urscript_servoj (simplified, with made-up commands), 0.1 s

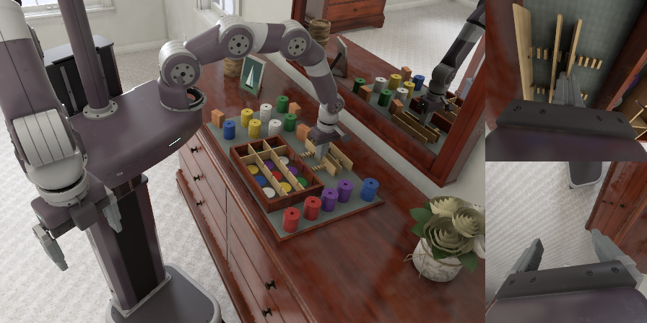R joints 16 -6 18 122 0 46 -16, 319 -262 361, 0 0 -100, 0 100 0, 94. L joints 55 67 18 65 0 29 100, 331 576 41, 0 0 -100, -42 -91 0, 3. Torso joints 950. Base. Camera 761 -384 877, -48 58 -65, 76 65 2
right: servoj([0.2803, -0.1001, 0.3084, 2.1368, -0.0001, 0.7975, -0.2802])
right: rq_move(0)
left: servoj([0.9614, 1.1673, 0.3189, 1.1388, 0.0046, 0.5131, 1.7436])
left: rq_move(247)
set_torso([0.950])
set_base([0.000, 0.000, 0.0000])

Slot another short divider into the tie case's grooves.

right: servoj([0.2815, -0.1003, 0.3086, 2.1372, 0.0003, 0.7971, -0.2815])
left: servoj([0.9623, 1.1206, 0.3251, 1.1738, 0.0088, 0.5174, 1.7380])
left: rq_move(255)
set_base([0.000, 0.000, -0.0002])
